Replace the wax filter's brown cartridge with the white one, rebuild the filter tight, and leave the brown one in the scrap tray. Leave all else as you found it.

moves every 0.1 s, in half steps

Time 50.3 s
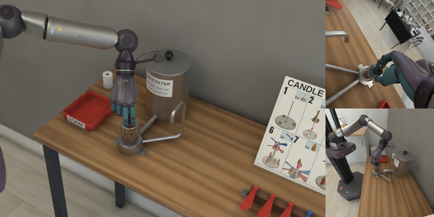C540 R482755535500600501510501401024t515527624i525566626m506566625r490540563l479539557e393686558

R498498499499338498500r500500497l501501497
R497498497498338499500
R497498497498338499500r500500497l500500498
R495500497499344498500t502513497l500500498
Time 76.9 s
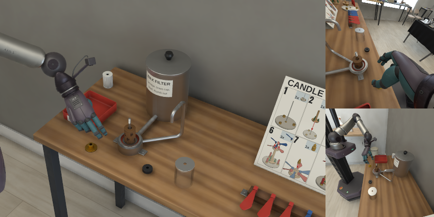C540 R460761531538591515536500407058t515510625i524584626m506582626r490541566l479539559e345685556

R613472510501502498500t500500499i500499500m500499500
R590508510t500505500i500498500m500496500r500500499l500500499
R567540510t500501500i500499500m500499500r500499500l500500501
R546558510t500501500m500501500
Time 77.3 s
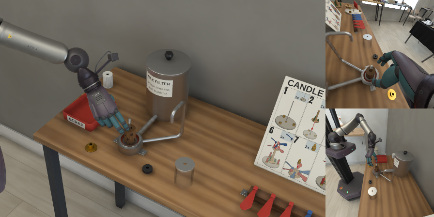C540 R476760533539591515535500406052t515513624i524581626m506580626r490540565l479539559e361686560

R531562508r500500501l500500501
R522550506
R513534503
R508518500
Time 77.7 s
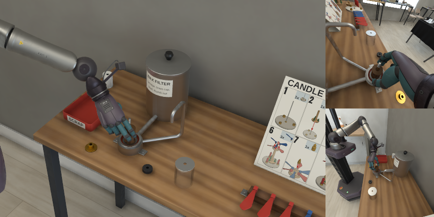C540 R481768534539591515535500406054t515513624i524581626m506582626r490540566l479539560e367691562

hold
hold
R499500498
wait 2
Rt500505500i500495500m500495500
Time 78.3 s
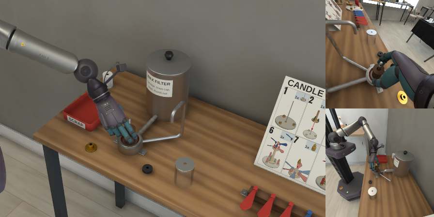C540 R481770535539591515535500406054t515513624i524581626m506582626r490540566l479539560e367692563

hold
Rt500505500i500495500m500495500
Rt500504500i500495500m500494500
Rt500504500i500494500m500495500
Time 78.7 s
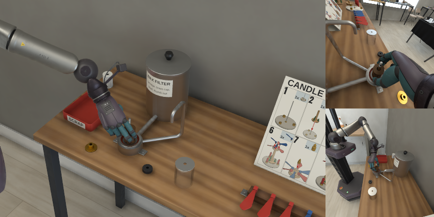C540 R481770535539591515535500406042t515518624i524575626m506575626r490540566l479539560e367692563

Ri500494500m500494500
Rt500504500i500494500m500494500
Rt500504500i500494500m500494500
Rt500504500i500499500m500500499
Rt500503499i500498499m500498498l500500499
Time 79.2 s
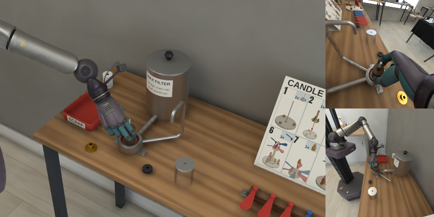C540 R481770535539591515535500406033t515522625i524570626m506571625r490540566l479539560e367692563

R498500501t500507498i499496498m500496498r500500498l500500498
Rt500511498i499493498m500492498r500500497l501500497
R498488499r500500497
R498472499r500500497l501501497
R499450498t501509498i499493499r500500497
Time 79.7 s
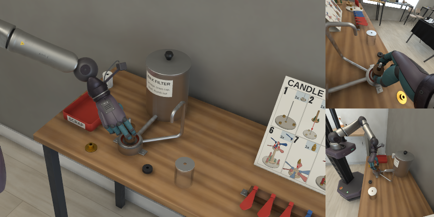C540 R481767535539591515535500406032t515523624i524569625m506570625r490540562l479540556e367691562

R499430498r500500497l500500498
R499414498r500500497l500500498
R498406499
R498404499r500501497l500501498
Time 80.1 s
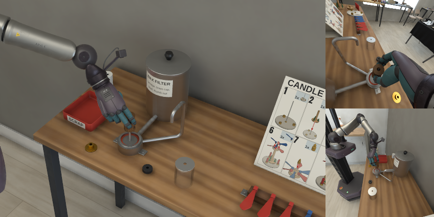C540 R481755535539591515535500406032t515523624i524569626m506570625r490540559l479540554e365685560

R498404499
R489416511500496500500
R467438532500490500500t501510498m500494498r500501498l500501498
R443476557500482500500e429496484
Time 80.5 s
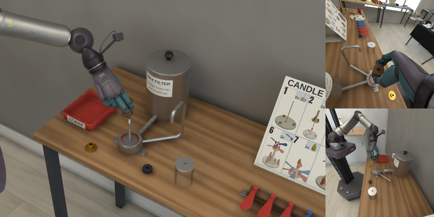C540 R479742538539591516538500408031t515522624i524568626m506569625r490541557l478541552e360679556

R423514575500476500500
R412544589500470500500r499502499
R406560596500468500500
R404566597500466500500
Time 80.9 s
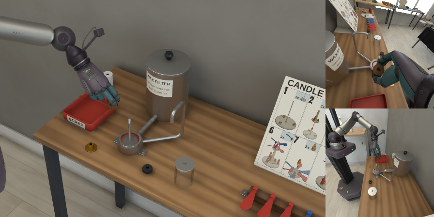C540 R465749553536591522553500415031t515522624i524568626m507569625r490543556l478542551e346681554

R402568598500466500500
R406564595500468500500
R412558589500470500500
R427550574500476500500
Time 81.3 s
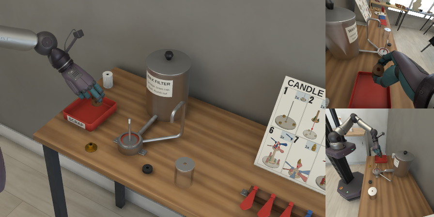C540 R450759569532591527567499425031t515522624i524568626m507569625r490543556l478542551e334686551

R445538555500480500500
R464524535
hold
R493504506502496501500
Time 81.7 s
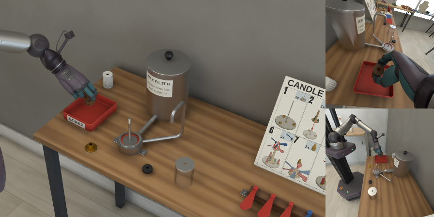C540 R445763575530591529571499430031t515522624i524568626m507569625r490543556l478542551e329689549

R498500501
hold
R499498498500500500500
hold
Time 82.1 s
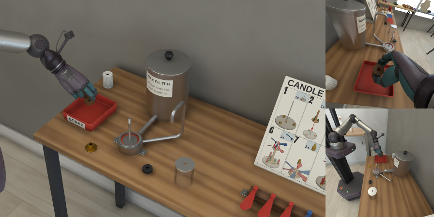C540 R444764575529591530572500431031t515522624i524568626m507569625r490543556l478542551e329688549

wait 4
R501498498
hold
hold
R501512496
R500526492
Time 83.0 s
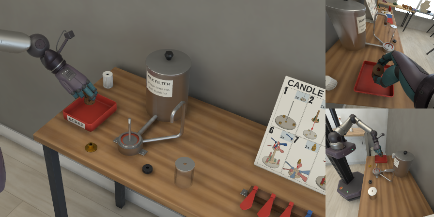C540 R445764575529591530572500431031t515522624i524568626m507569625r490543556l478542551e329688549

R499546490
R498556492
R499552496
R499542496
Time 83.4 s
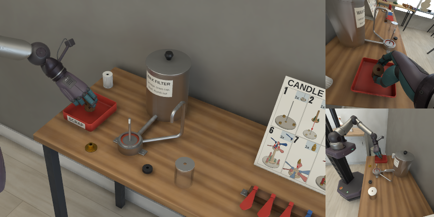C540 R445772574529591530572500430031t515522624i524568626m507569625r490543556l478542551e330692552

R499528498
R499520498
hold
hold
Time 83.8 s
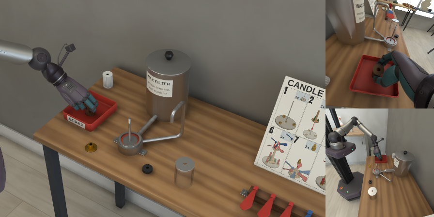C540 R445776574529591530572500430031t515522624i524568626m507569625r490543556l478542551e330694553

hold
hold
Rt501508498i500496499m500497499
R499500498500498500500t500503500i500499500m500499500
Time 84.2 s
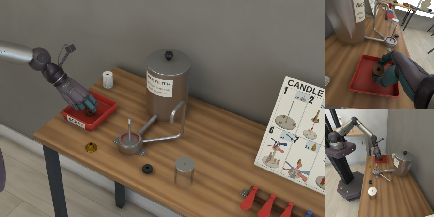C540 R445776574529591530572500430032t516522624i524568626m507569625r490543556l478542551e331694553

Rt500499500i500501500m500501500
R499496496t500497500i500503500m500503500
R495484491t500495500i500505500m500505500
R490464488t500489500i500513500m500512500r500498504l500499504
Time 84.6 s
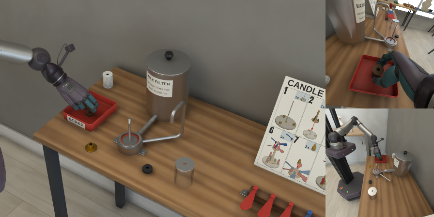C540 R444775574529591530572500431040t516518624i524573626m507573625r490543556l478542551e330693552

R485438492500498500500t500493500i500511500m500510500r500499504l500499503
R485418506502496499500i500507500m500506500r500498507l501498506
R501426548502490499500r500500504l500500503
R521446592502482499500r500500503l500500503
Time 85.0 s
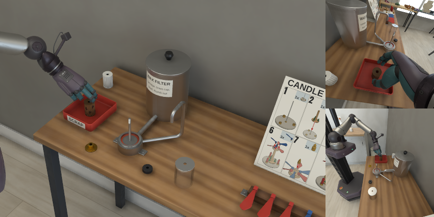C540 R443764577528591532575500434055t515512624i524582626m507581625r490541563l478540557e328687548

R536468623501478498500r500500502l500500502
R544478637503474497500r500500502
R543482631503476497500
R537484620504478499500r500500502l501500501
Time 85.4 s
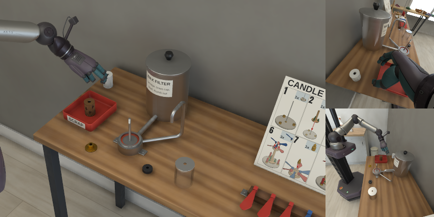C540 R450760599525590536583500444055t515512624i524582626m507581625r490541565l478540558e336688553

R530488593502482499500
R521492567502486499500r500499501
R513494538l500499501
hold
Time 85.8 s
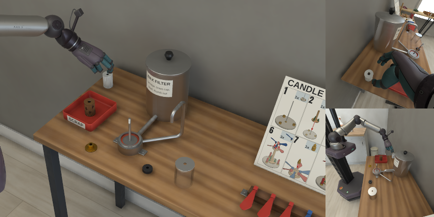C540 R453759610522590538587500450055t515512624i524582626m507581625r490540566l478539559e343690557

hold
hold
Rl501500500
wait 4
R501514502e498520507
R502532508
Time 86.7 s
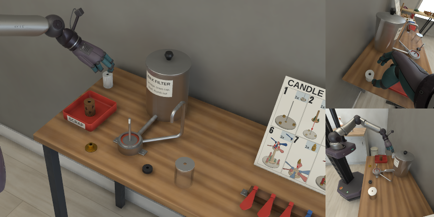C540 R453759610522590538587500450055t515512624i524582626m507581625r490540566l479539560e344690557

R506556515
R510570522
R513572523
R513566523
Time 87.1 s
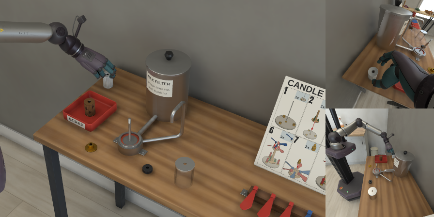C540 R455769614522590538587500450055t515512624i524582626m507581625r490540566l479539560e346698561

R511550518
R508536512
R504520507
hold
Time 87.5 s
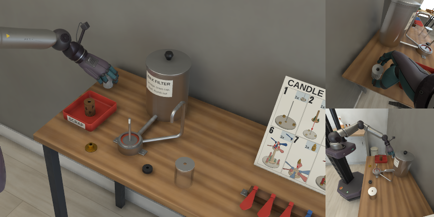C540 R456777616522590538587500450055t515512624i524582626m507581625r490540566l479539560e349703563

hold
hold
hold
Rt500505500i500495500m500495500
hold
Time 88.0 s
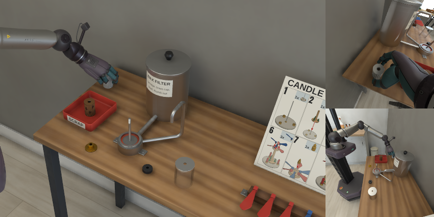C540 R456777617522590538587500450053t516513624i524581626m507580625r490540566l479539560e349703563

Rt499505500i500495500m500495500
Rt499504500i500494500m500495500
Rt500504500i500494500m500495500
Ri500493500m500495500
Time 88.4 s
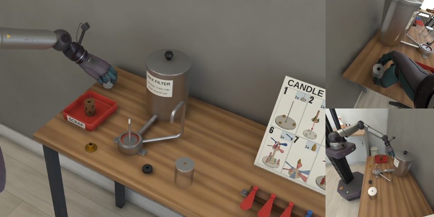C540 R456777617522590538587500450040t515518624i524573626m507573625r490540566l479539560e349703563

Rt500504500i500493500m500495500
Rt500504500i500493500m500495500
Rt500501500i500498499m500495500
Ri499497499m500499500
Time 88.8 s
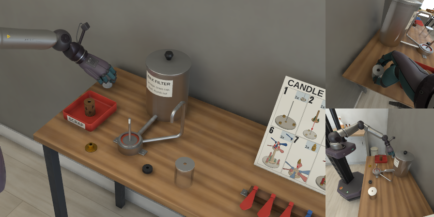C540 R456777617522590538587500450033t515519624i524568626m507568626r490540566l479539560e349703563

Rt500506499i499495499m500498499l500500499
Rt501511498i499494499m500497498r500500497l500500497
R499490496t501512498i499494499l501500497
R501472496t501512498i499493498m500496498r500500497
R503448489500502500500r500500497l501501497
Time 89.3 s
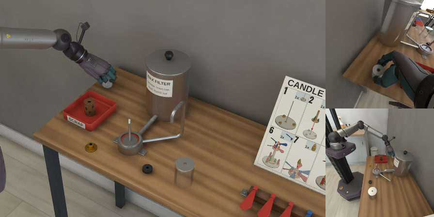C540 R457776617522590538587500450032t515521624i524567626m507568625r490540563l479539557e349703563

R506422476500506500500
R513410449500512500500t501512498r500500497
R523410419502520499500r500501497l500500498
R530420392500526500500l500500498
